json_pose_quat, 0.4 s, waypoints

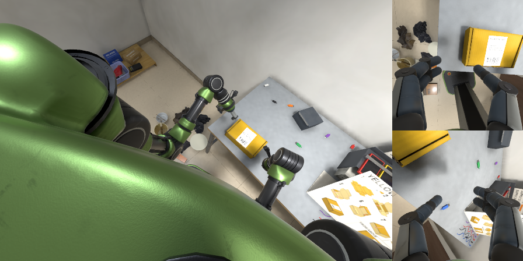R 389 -274 980, 50 -40 -77, 60 -48 64, 59, tips 0 -39 146, 12 38 147, -12 37 147. L 494 64 1007, 16 -19 -97, -28 -95 14, 60, tips 0 39 145, 12 -38 147, -12 -38 147. Base. Head 30 69. Camera 81 28 1714, 31 18 -93, 50 -86 0
{"right": {"position": [0.389, -0.274, 0.980], "rotation": [0.307, 0.849, 0.404, 0.146], "gripper": 0.059, "thumb": [0.000, -0.039, 0.146], "index": [0.012, 0.038, 0.147], "middle": [-0.012, 0.037, 0.147]}, "left": {"position": [0.494, 0.064, 1.007], "rotation": [0.084, 0.983, -0.136, 0.093], "gripper": 0.060, "thumb": [0.000, 0.039, 0.145], "index": [0.012, -0.038, 0.147], "middle": [-0.012, -0.038, 0.147]}, "base": [0.000, 0.000, 0.000], "head": [0.527, 1.199]}

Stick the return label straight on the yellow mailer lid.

{"right": {"gripper": 0.060, "middle": [-0.012, 0.038, 0.147]}, "left": {"position": [0.495, 0.066, 1.008], "rotation": [0.084, 0.983, -0.137, 0.094], "index": [0.012, -0.039, 0.147]}, "base": [0.000, 0.000, 0.001], "head": [0.525, 1.198]}
